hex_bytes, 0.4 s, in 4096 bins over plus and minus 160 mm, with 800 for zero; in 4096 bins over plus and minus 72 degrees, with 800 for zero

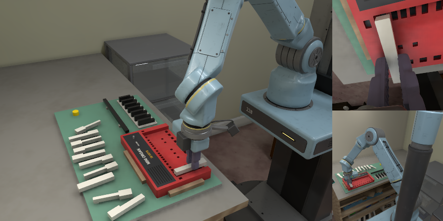R 69 457 546, 0 100 0, -46 0 89, 12. Base. Camera 514, 0 49 87, 100 0 0

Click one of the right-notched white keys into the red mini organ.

8037F78678068037F9FFF800800800
